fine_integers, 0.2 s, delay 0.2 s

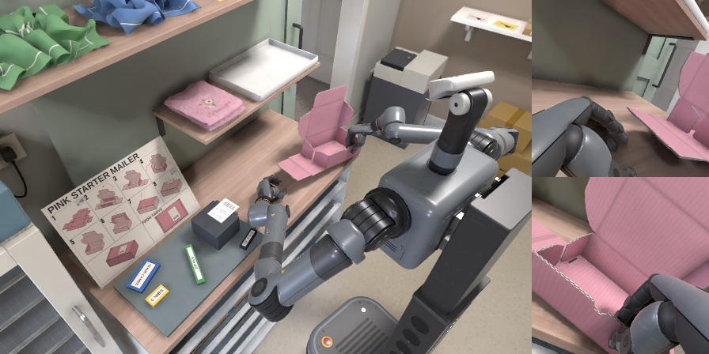R 490 -252 926, 2 23 -97, 99 10 5, 0, tips 17 39 123, 24 52 124, 6 52 125, -13 50 121. L 526 86 896, 3 -86 -51, -98 6 -16, 30, tips 17 -24 123, 26 -71 124, 6 -71 124, -15 -71 121. Base. Camera -211 749 1933, 55 -44 -71, -62 -78 0
49049,-25207,92572,-20039,-22228,-2766,0,1684,3853,12323,2395,5223,12434,560,5167,12451,-1286,5025,12083,52578,8577,89573,14881,-17419,10227,2999,1687,-2448,12299,2569,-7058,12416,560,-7137,12403,-1470,-7059,12096,0,0,0

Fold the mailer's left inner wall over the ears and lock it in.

49073,-25152,92708,-19992,-22124,-2886,0,2060,6678,11011,2295,3427,11543,560,4583,12222,-1295,4554,11883,52660,8638,89453,14870,-17353,10266,2638,1697,-2467,12350,2552,-6940,12483,560,-6992,12467,-1513,-7044,12100,0,0,0
